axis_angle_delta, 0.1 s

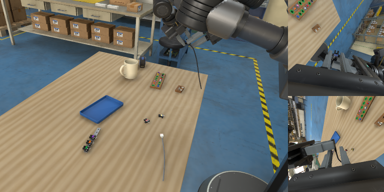R 502 49 307, 68 36 -64, -38 -57 -73, 24. L 527 40 314, -39 -58 -72, -56 -47 68, 25. Camera 281 974 616, 35 -77 -54, -89 -46 8

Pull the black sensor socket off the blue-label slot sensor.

right position: 0.0 0.0 0.0; gripper: 0.0
left position: 0.0 0.0 0.0; gripper: 0.0
